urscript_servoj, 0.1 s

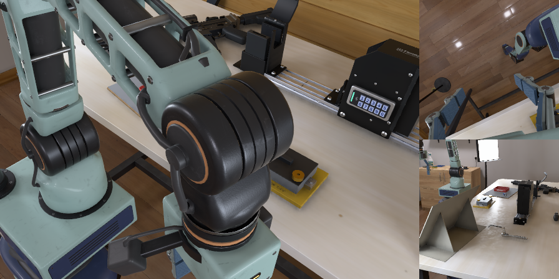R joints 95 8 -6 92 1 80 -86, -42 -427 243, 1 0 -100, 25 97 0, 116. Torso joints 382. Base. Camera -205 -543 697, 57 46 -68, 65 -76 4
servoj([1.6534, 0.1369, -0.1006, 1.6048, 0.0222, 1.4033, -1.5089])
rq_move(40)
set_torso([0.382])
set_base([0.000, 0.000, 0.0000])

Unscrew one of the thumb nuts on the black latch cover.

servoj([1.5543, 0.0955, -0.0967, 1.6521, 0.0165, 1.4013, -1.0216])
rq_move(114)
set_base([0.000, 0.000, 0.0003])
